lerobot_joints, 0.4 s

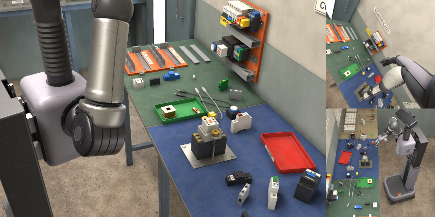R joints 158 -13 83 41 121 104 -124, 362 161 557, 0 0 -100, 100 0 0, 81, tips 13 -10 103, 20 89 104, 5 90 105, -8 34 63. Torso joints 801. Base. Camera -148 -757 792, 46 70 -55, 83 -55 0
{"j1.pos": 158.2, "j2.pos": -12.7, "j3.pos": 82.6, "j4.pos": 41.2, "j5.pos": 121.0, "j6.pos": 103.5, "j7.pos": -124.3, "grip.pos": 100, "thumb_x.pos": 12.6, "thumb_y.pos": -10.5, "thumb_z.pos": 103.3, "index_x.pos": 19.7, "index_y.pos": 88.9, "index_z.pos": 104.3, "middle_x.pos": 5.4, "middle_y.pos": 89.6, "middle_z.pos": 105.3, "ring_x.pos": -8.4, "ring_y.pos": 33.9, "ring_z.pos": 62.6, "t1.pos": 800.8, "forward.pos": 0.0, "left.pos": 0.0, "turn_left.pos": 0.0}

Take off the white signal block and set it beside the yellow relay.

{"j1.pos": 157.8, "j2.pos": -8.7, "j3.pos": 82.4, "j4.pos": 48.8, "j5.pos": 120.9, "j6.pos": 101.2, "j7.pos": -121.1, "grip.pos": 86, "thumb_x.pos": 12.6, "thumb_y.pos": 0.4, "thumb_z.pos": 104.2, "index_x.pos": 19.7, "index_y.pos": 74.9, "index_z.pos": 105.3, "middle_x.pos": 5.4, "middle_y.pos": 77.6, "middle_z.pos": 105.3, "ring_x.pos": -8.1, "ring_y.pos": 33.5, "ring_z.pos": 55.5, "t1.pos": 800.8, "forward.pos": -0.1, "left.pos": 0.0, "turn_left.pos": 0.0}
